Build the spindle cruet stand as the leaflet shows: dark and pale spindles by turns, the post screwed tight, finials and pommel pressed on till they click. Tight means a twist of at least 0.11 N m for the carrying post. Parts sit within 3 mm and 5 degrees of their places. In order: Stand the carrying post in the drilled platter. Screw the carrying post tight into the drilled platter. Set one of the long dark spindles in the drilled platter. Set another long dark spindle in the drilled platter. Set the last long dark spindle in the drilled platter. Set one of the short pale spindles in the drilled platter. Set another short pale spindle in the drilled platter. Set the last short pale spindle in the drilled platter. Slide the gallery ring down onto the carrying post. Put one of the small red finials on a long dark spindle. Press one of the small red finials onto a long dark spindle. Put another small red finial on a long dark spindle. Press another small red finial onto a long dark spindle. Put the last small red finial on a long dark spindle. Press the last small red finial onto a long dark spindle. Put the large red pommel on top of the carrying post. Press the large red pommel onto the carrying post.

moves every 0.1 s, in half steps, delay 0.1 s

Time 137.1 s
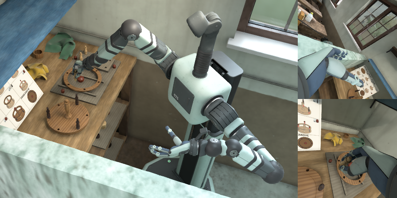C546 R438841609468594485456499590011t512527604i520550605m505551606r492536547e509743582 L539777468420490559560476576081t513510603i518411604m503411605r489410602e654808458

R477470400500496500500
R479470402500494500500
R479470402500494500500m500493497
R479470402500496500500
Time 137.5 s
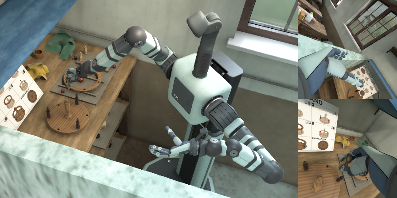C546 R433835587469594485453499588011t512527604i520550605m505551606r492536547e514744572 L539777468420490559560476576081t513510603i518411604m503411605r489410602e654808458

R479470402500496500500t500512497
R477474403500494500500
R479500407500494500500t501514496i499493498m500492496
R482530419500496500500t501516495
